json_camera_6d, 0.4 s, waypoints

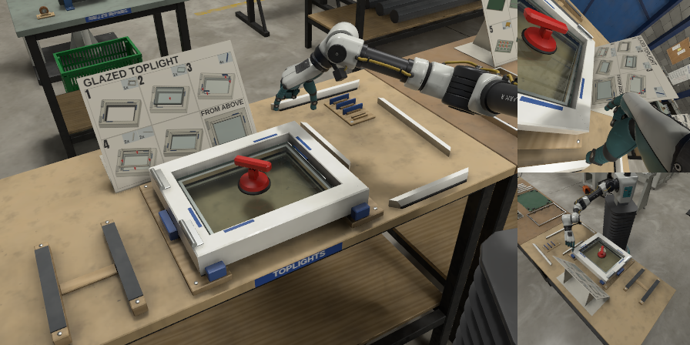R 96 -179 1341, -2 66 75, -100 3 -5, 59, tips 16 -4 124, 15 97 126, 6 44 74, -10 40 66, -22 39 59. Base. Camera 1697, -6 -79 -61
{"arm": {"position": [0.096, -0.179, 1.341], "rotation": [0.059, 0.753, -0.655, -0.998, 0.033, -0.053], "gripper": 0.059, "thumb": [0.016, -0.004, 0.124], "index": [0.015, 0.097, 0.126], "middle": [0.006, 0.044, 0.074], "ring": [-0.010, 0.040, 0.066], "little": [-0.022, 0.039, 0.059]}, "base": [0.000, 0.000, 0.000]}

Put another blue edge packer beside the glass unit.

{"arm": {"position": [0.123, -0.169, 1.347], "rotation": [0.288, 0.716, -0.635, -0.958, 0.216, -0.190], "gripper": 0.059, "thumb": [0.016, -0.004, 0.124], "index": [0.015, 0.097, 0.126], "middle": [0.006, 0.044, 0.074], "ring": [-0.010, 0.040, 0.066], "little": [-0.021, 0.039, 0.059]}, "base": [0.000, 0.000, 0.000]}
